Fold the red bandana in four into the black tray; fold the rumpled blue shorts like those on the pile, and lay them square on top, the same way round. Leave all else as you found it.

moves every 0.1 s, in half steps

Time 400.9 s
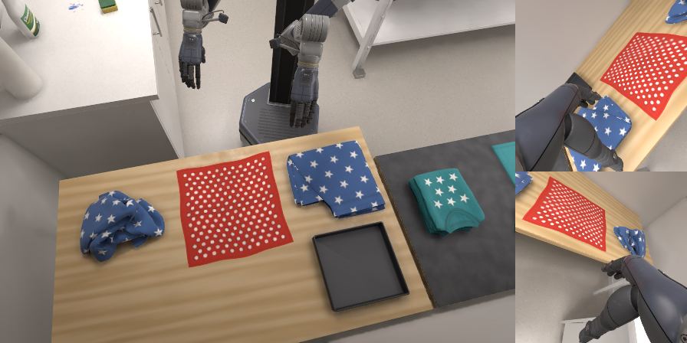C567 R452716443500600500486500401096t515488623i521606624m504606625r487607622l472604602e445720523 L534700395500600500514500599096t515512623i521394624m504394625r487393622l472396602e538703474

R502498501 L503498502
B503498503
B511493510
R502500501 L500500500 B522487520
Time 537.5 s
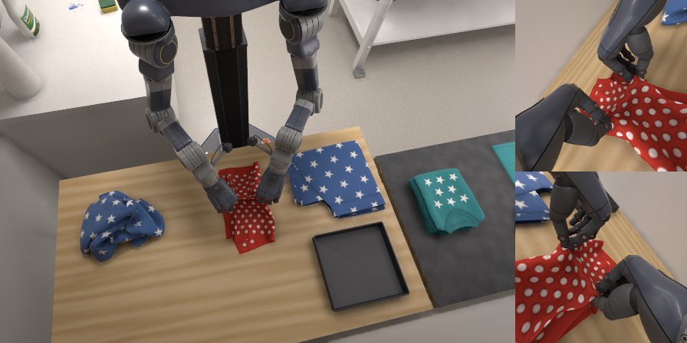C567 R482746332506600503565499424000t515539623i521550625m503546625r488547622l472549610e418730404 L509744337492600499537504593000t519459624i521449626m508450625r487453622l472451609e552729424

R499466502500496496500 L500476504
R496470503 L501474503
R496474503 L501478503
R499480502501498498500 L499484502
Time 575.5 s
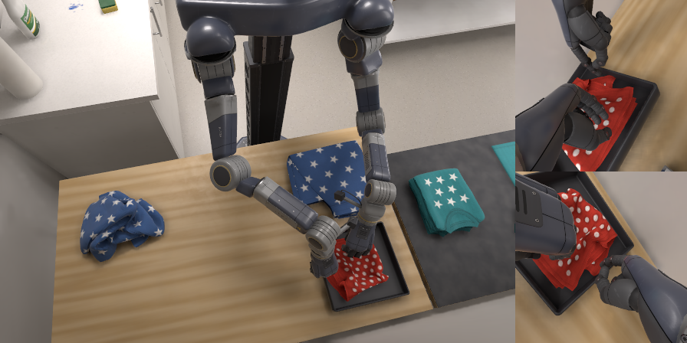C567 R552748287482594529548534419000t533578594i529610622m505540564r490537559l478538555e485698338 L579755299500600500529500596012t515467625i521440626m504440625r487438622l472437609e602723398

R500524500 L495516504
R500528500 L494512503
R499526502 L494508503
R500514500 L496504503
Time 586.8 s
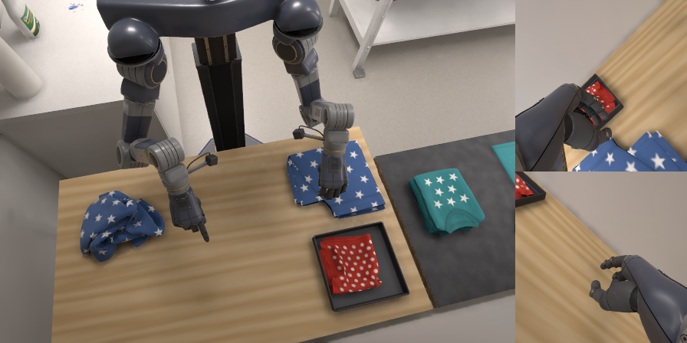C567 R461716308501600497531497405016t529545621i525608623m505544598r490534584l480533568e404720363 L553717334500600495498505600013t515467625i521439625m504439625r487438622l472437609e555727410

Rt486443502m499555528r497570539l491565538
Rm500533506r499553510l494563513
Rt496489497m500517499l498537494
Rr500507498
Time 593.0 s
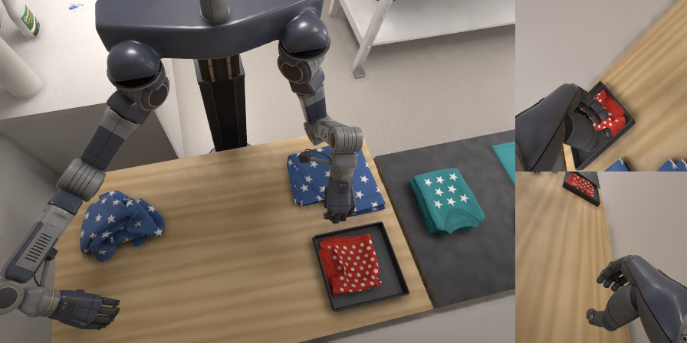C567 R402724255507600501597493478044t515517624i521576626m504576625r487577622l472580610e387689328 L556717316500600495498505600013t515467625i521439625m504439625r487438622l472437609e558727393

R506514575503480483500t500504500m500499500r500497500l500496500
R505522576503478483500t501516497i500491498m500496499
R504528575504478481500t500503500i500497500m500499500
R502534574505476482500t499496500i500502500
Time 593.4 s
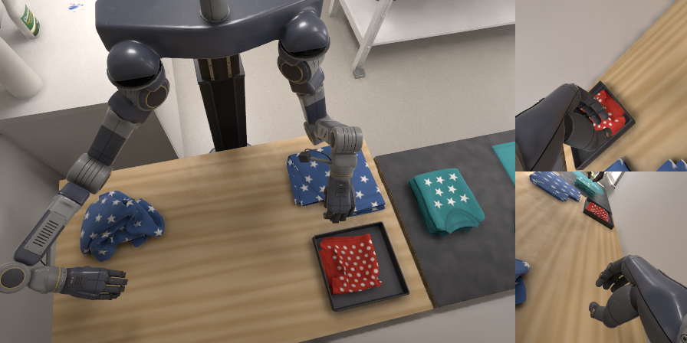C567 R403729272520598505598480494032t516525624i521571625m504574625r487575622l472577610e386699337 L556717316500600495498505600013t515467625i521439625m504439625r487438622l472437609e558727393

R501536572505476482500t499492501e491522532
R501540567505476482500e482510531
R497544563507476483500e481502526
R496552555507478483500e482496515
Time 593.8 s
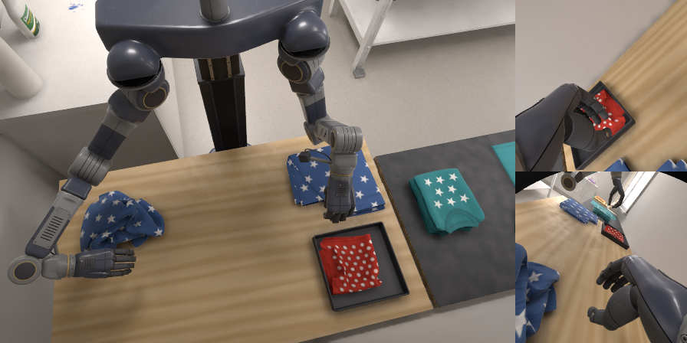C567 R403739286531594514594468511040t515520624i521574625m504574625r487575622l472577610e383703344 L556717316500600495498505600013t515467625i521439625m504439625r487438622l472437609e558727393

R498558549507480483500e484488507
R496556539507482488500e490484497
R497550530505486491500e496486486
R498536520503490495500e502488485
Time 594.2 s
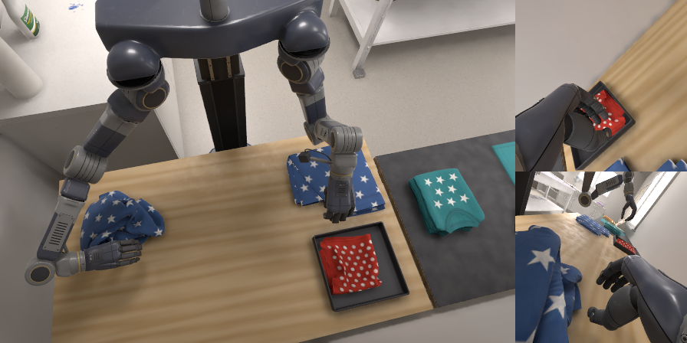C567 R402751294537590522589459520040t515520624i521574625m504574625r487575622l472577610e381700344 L556717316500600495498505600013t515467625i521439625m504439625r487438622l472437609e558727393

R499522513502494497500e502490488
R501510507
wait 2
R501498503
hold
R501500503
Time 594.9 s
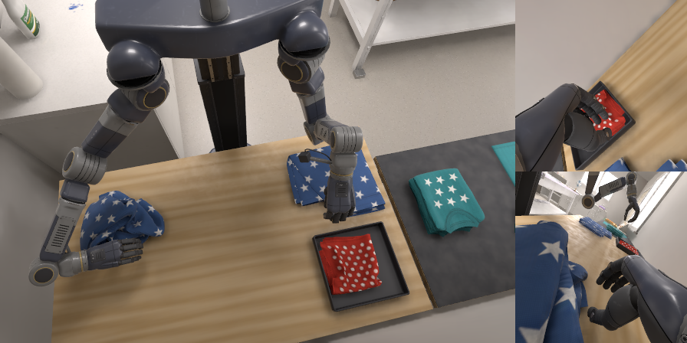C567 R402753295537590523588458522040t515520624i521574625m504574625r487575622l472577610e381699343 L556717316500600495498505600013t515467625i521439625m504439625r487438622l472437609e558727393

R501502503
R503506504
R503510504500498500500
R502512505
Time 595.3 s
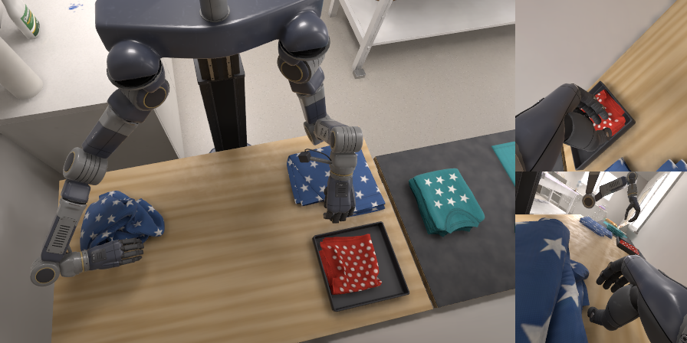C567 R402755295537590524588458522040t515520624i521574625m504574625r487575622l472577610e382699342 L556717316500600495498505600013t515467625i521439625m504439625r487438622l472437609e558727393

R501514507
R501516510
R504512514
R507506516
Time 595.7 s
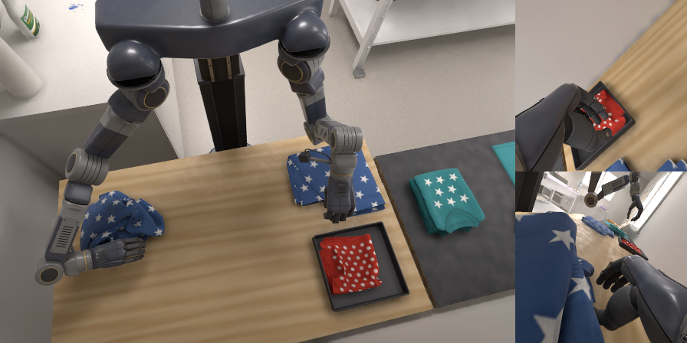C567 R402758297537590524588458522040t515520624i521574625m504574625r487575622l472577610e382701343 L556717316500600495498505600013t515467625i521439625m504439625r487438622l472437609e558727393

R512502516
R515500515
R514498512
R512500511
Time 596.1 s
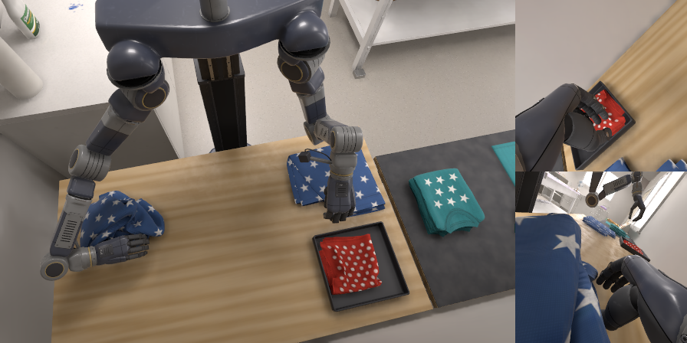C567 R405758300537590524588458522040t515519624i521574625m504574625r487575622l472577610e381704347 L556717316500600495498505600013t515467625i521439625m504439625r487438622l472437609e558727393

R509500508
hold
R503500504
hold
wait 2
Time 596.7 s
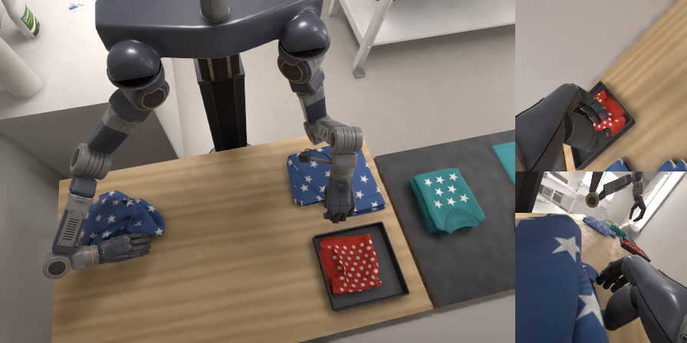C567 R406758300537590524588458522040t515520624i521574625m504574625r487575622l472577610e381705349 L556717316500600495498505600013t515467625i521439625m504439625r487438622l472437609e558727393

R503500504498500503500
R503500504498498508500
R504502505495496513500t501500501
R506502506495496518500
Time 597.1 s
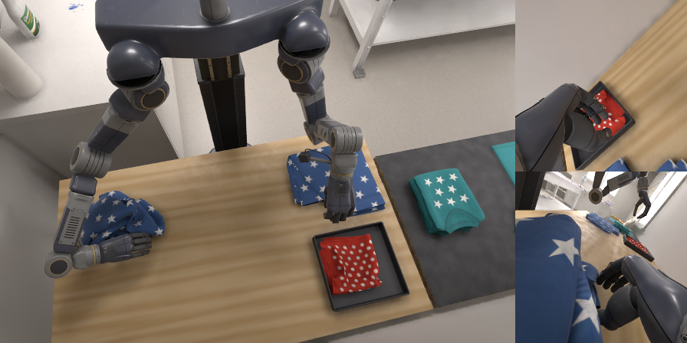C567 R406759300531592522590464525039t515520624i521574625m504574625r487575622l472577610e381705351 L556717316500600495498505600013t515467625i521439625m504439625r487438622l472437609e558727393

R508504507493496521500e488502521
R508504507491496525500t501499500
R507506508492496523500
R505504507494496519500t501498500
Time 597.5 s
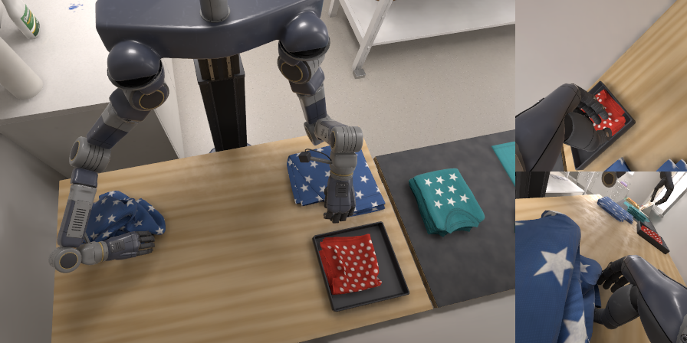C567 R407760301514597517594481529039t515520625i521574625m504574625r487575622l472577610e379706356 L556717316500600495498505600013t515467625i521439625m504439625r487438622l472437609e559727392

R504504505496498516500
R503502504497498510500
hold
R501500503
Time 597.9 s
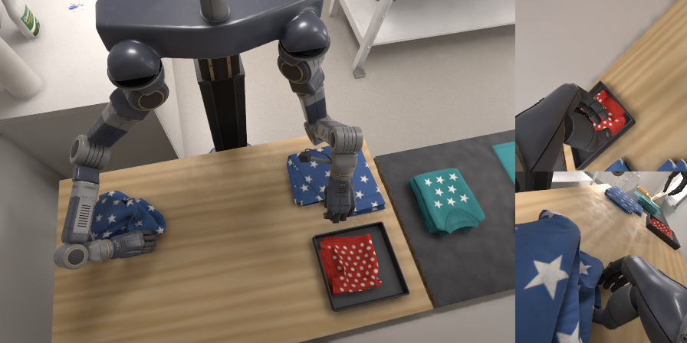C567 R407760302506599515594489531040t515520624i521574625m504574625r487575622l472577610e378706357 L556717316500600495498505600013t515467625i521439625m504439625r487438622l472437609e559727392

Rt500498500
hold
Rt500504500i500497500m500496500r500496500l500497500
Ri500496500r500495500l500496500
R501502503t500505500i500496500m500496500r500495500
Rt500505500i500496500m500496500r500495500l500496500
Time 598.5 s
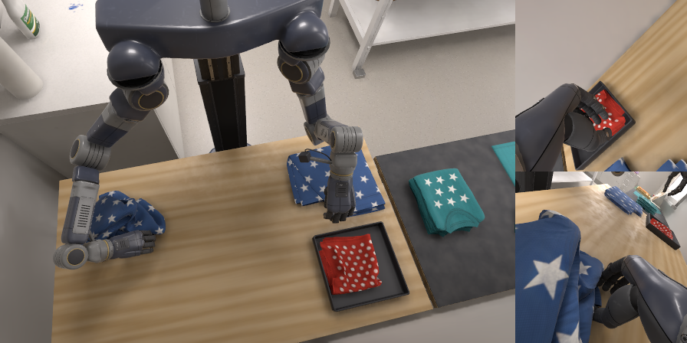C567 R407760302506599515594490531033t515522625i521570625m504570625r487569622l472573610e378706357 L556717316500600495498505600013t515467625i521439625m504439625r487438622l472437609e558727392

Rt500505500i500496500m500496500r500495500l500495500
Rt500505500i500496500m500496500r500495500l501495500
R501502503500500500500t500506499i500496500m500496500r500495500l501494500
Rt500506499i500496500m500496500r500495500l500494500
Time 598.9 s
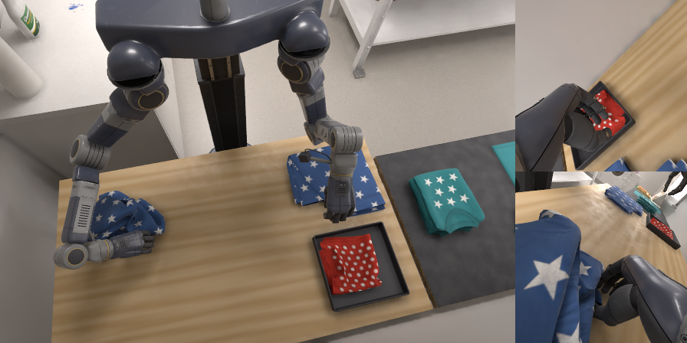C567 R407761302506599515595490531023t515527624i521566625m504564625r487563622l473566610e378706357 L556717316500600495498505600013t515467625i521439625m504439625r487438622l472437609e558727393

Rt500505500i500495500m500496500r500495500l500494500
Rt500504500i500495500m500496500r500495500l500494500
Rt500504500i500495500m500496500r500495500l500494500
R502500501t500505500i500494500m500495500r500495500l500494500
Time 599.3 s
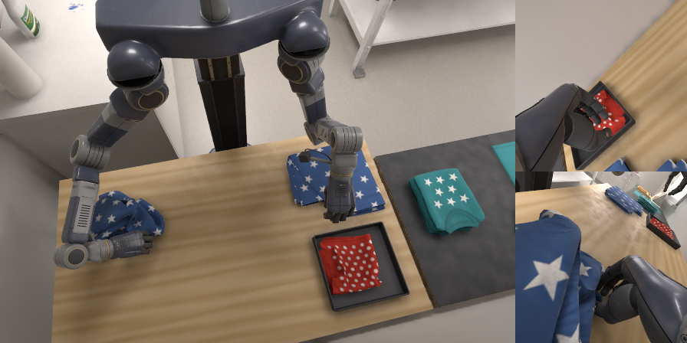C567 R407761302506599515595490531015t515531625i521561626m504559625r487556622l472558610e378706357 L556717316500600495498505600013t515467625i521439625m504439625r487438622l472437609e558727393

Rt500506500i500494500m500495500r500495500l500494499
Rt500506499i500493499m500495500r500495500l500494499
Rt500507499i500492499m500495500r500495500l500494500
Rt500507500i500492499m500495500r500495500
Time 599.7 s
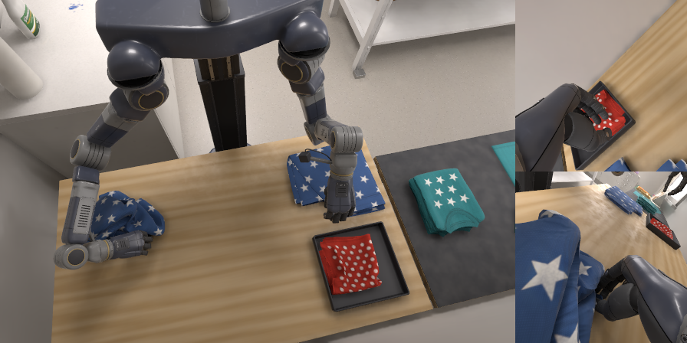C567 R407761302506599515595490531004t515536625i521556626m504553626r487550622l472551609e378706357 L556717316500600495498505600013t515467625i521439625m504439625r487438622l472437609e558727392

Ri500492499m500495500r500496500
Ri500492498m500494499
Rt501511496i499492497m500497498
Rt503528489i498484494m500493496
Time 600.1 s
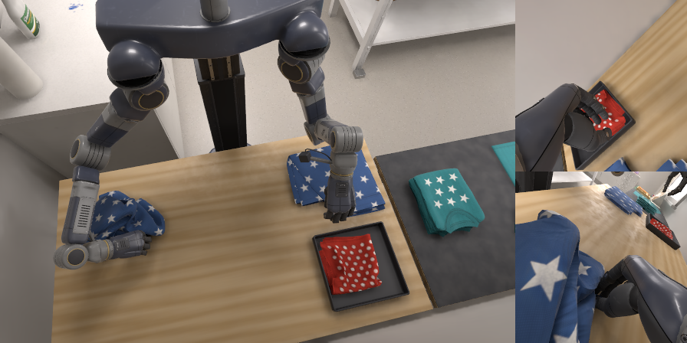C567 R407760302506599515595489531000t515537625i522553626m504551626r487547622l472549609e378706357 L556717316500600495498505600013t515467625i521439625m504439625r487438622l472437609e558727393

Rt505541479i497477489m501489494
Rt506544475i496474487m501487493
hold
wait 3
R500504504m498486492
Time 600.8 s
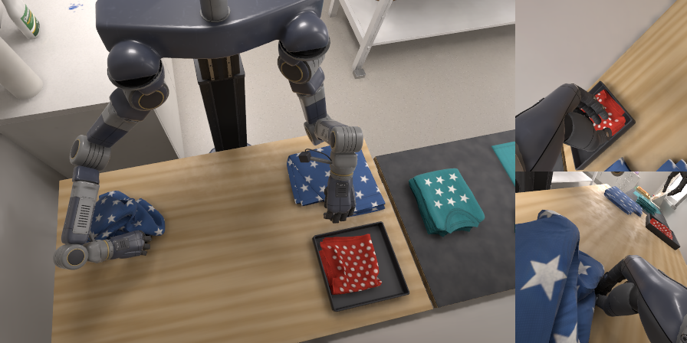C567 R407760302506599515595489531000t516540625i523553626m507552626r487547622l472549609e378706357 L556717316500600495498505600013t515467625i521439625m504439625r487438622l472437609e558727393

hold
R501504503
hold
R499506502
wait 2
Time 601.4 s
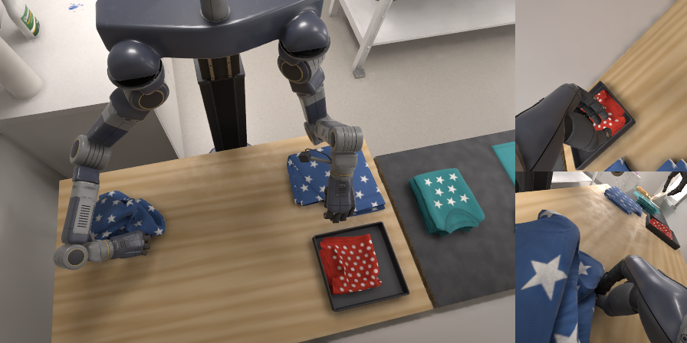C567 R407761302506599515595489531000t516540625i523553627m509552626r487547622l472549609e378706357 L556717316500600495498505600013t515467625i521439625m504439625r487438622l472437609e558727393

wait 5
R500502500
R502500497497502501500
R504494489497504501500
R504488484498506499500
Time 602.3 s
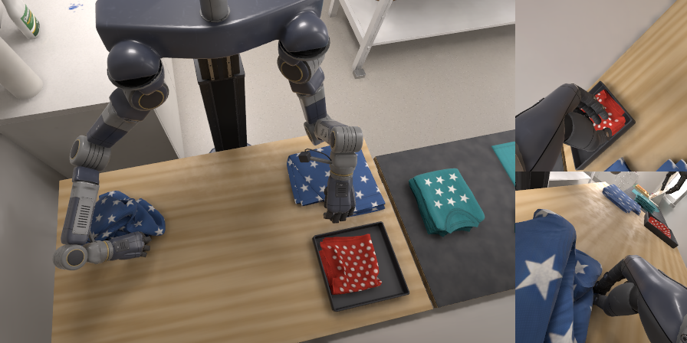C567 R408760300506599514595490529000t516540625i523553626m509552626r487547622l472549609e378706356 L556717316500600495498505600013t515467625i521439625m504439625r487438622l472437609e559727392

R507484479497508498500
R508480477496508500500
R508476477496508500500
R507476476496508500500
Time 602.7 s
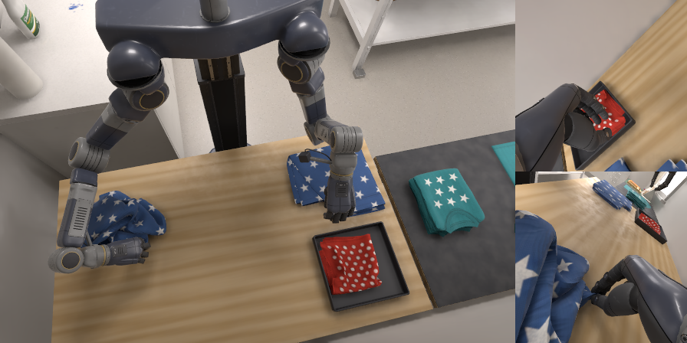C567 R409756295508599512597490524000t516540625i523553626m509552626r487547622l472549609e379705354 L556717316500600495498505600013t515467625i521439625m504439625r487438622l472437609e559727392

R507482479496508500500
R507484483497506498500
R505488487498504499500
R502492492497504501500e495490493
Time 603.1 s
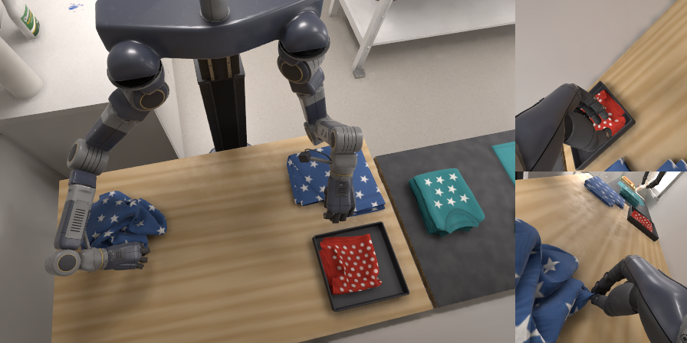C567 R410753290509599509598490520000t516540625i523553626m509553626r487547622l472549609e379704352 L556717316500600495498505600013t515467625i521439625m504439625r487438622l472437609e559727392

Re495492497
hold
hold
R502498501
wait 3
R502498501
hold
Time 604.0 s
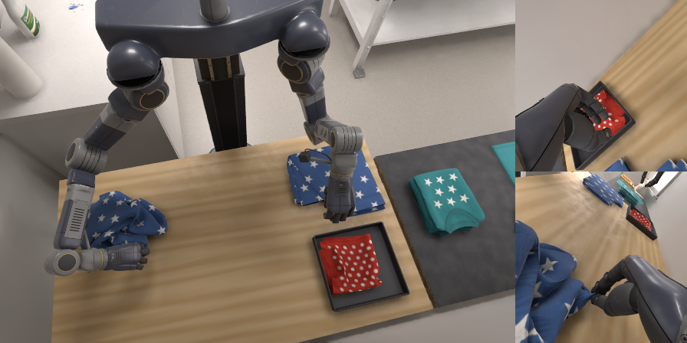C567 R410752290509599508598490519000t516540625i523553626m509553626r487547622l472549609e378703352 L556717316500600495498505600013t515467625i521439625m504439625r487438622l472437609e558727393

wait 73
Lt500501500i500499500m500499500r500499500l500499500
R504490497501504498500 L499498502498502499500t500509500i500491500m500490500r500491500l500491500
R508478493501508498500 L496498503497504501500t500517500i500483500m500482500r500483500l499484500
R515466490499512497500 L494496503495506502500t500520500i500480500m500484500l499482500
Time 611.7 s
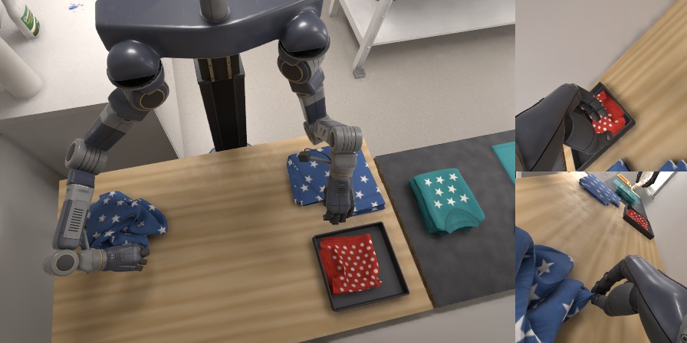C567 R411750289510599509598489516000t516540625i523553626m509553626r487547622l472549609e378703352 L555717316500600494500506600031t515476625i521430625m504430625r487429622l472428609e558727393

R520454484497518496500 L492494502493508501500i500487500m500487500r500488500l501487500
R523440479497522494500 L489492503493512501500r500493500
R526432478498524492500 L487492502490514501500t500502500m500497500
R526428482499526490500 L486492501490514501500
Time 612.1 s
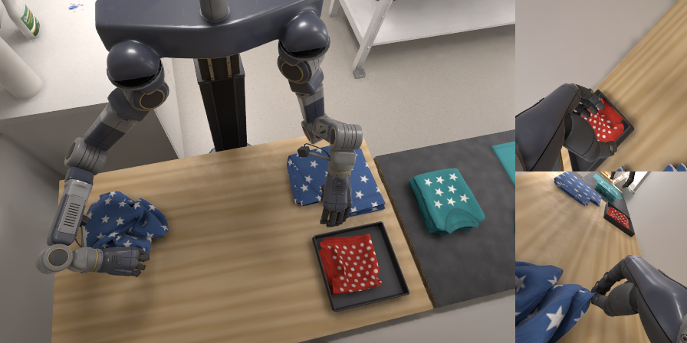C567 R416738284515599505599485501000t516540625i523553626m509553626r487547622l472549609e378703352 L553716316499599488508512599057t515489625i521417625m504417625r487417622l472415609e556728395

R525424489497526489500e492496507 L483490502490514501500
R525422496497522489500e490496510 L482488504490514501500
R524422502497522489500e493498512 L480488503487514502500
R522422506495522488500e497502514 L480490503487514502500
